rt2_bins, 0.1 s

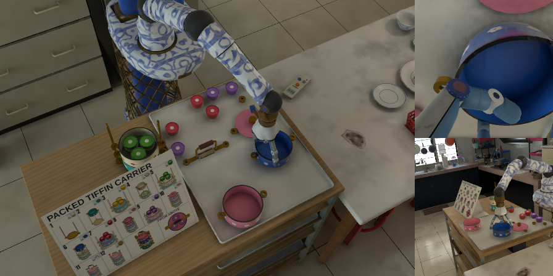R 633 152 53, 1 0 -100, 50 86 0, 119, tips 0 29 102, 74 42 144, -77 44 144. Base. Camera 1308 -420 1419, -49 25 -84, 46 89 -1

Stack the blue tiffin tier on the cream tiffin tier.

0 128 128 128 128 128 128 74 128 128 128 127 127 128 129 128 128 128 128 128
